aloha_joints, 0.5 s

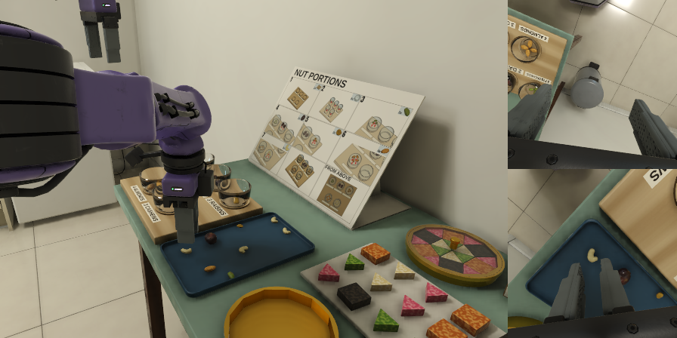R joints 130 71 40 120 69 87 -116, 428 -316 52, 1 0 -100, 73 69 0, 22. L joints 154 13 38 88 3 -95 65, 491 109 303, 0 0 -100, 0 100 0, 94. Torso joints 683. Base. Camera 138 -781 413, 63 66 -41, 73 -68 3
[2.695, 0.235, 0.655, 1.532, 0.050, -1.665, 1.137, 1.00, 2.265, 1.234, 0.691, 2.093, 1.204, 1.520, -2.019, 0.23, 0.683, 0.000, 0.000, 0.000]

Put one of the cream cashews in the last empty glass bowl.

[2.695, 0.235, 0.656, 1.528, 0.052, -1.669, 1.138, 1.00, 2.165, 1.219, 0.696, 2.074, 1.183, 1.428, -1.970, 0.23, 0.682, 0.000, 0.000, 0.000]
